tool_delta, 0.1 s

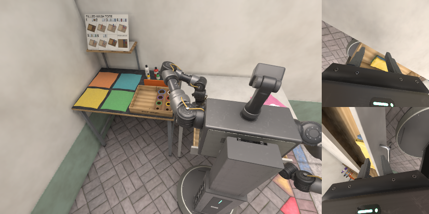R 603 1075 445, -27 73 63, -13 62 -77, 31. L 260 962 794, 14 99 3, 97 -15 20, 59. Base. Camera 1855, -4 74 67, 100 6 0

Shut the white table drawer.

R476521512500504501500 L512495496500500498500 B500500500
